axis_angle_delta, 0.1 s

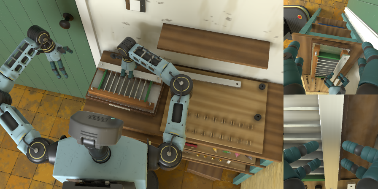R 543 -51 72, 0 0 -100, 97 -24 0, 36, tips 19 -26 110, 19 26 110, -19 26 110, -19 -26 110. L 512 246 185, -1 -24 -97, 100 -1 0, 112, tips 19 66 131, 19 -66 131, -19 -66 131, -19 66 131. Base. Camera -209 -183 1409, 43 5 -90, 5 -100 -3

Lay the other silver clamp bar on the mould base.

right position: -0.5 -1.5 2.5; rotation: -0.05 -0.97 0.24 2.1; gripper: 7.0; thumb: 0.0 -1.7 2.0; index: 0.0 2.0 2.1; middle: 0.0 2.0 2.1; ring: 0.0 -2.0 2.1
left position: 0.0 0.0 0.0; rotation: 0.95 -0.32 -0.03 0.1
